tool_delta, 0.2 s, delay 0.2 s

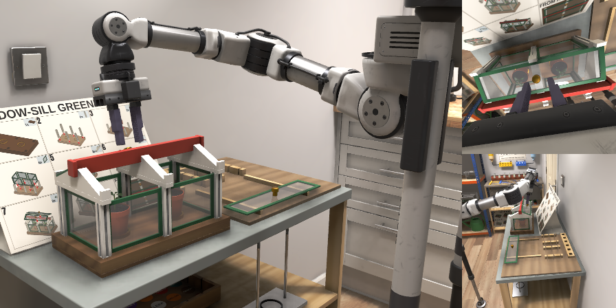R -210 236 1059, 15 98 -15, 70 0 71, 35. Base. Camera 446, 0 25 97, 100 -1 0

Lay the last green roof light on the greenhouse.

R500581483500500500499 B500500500
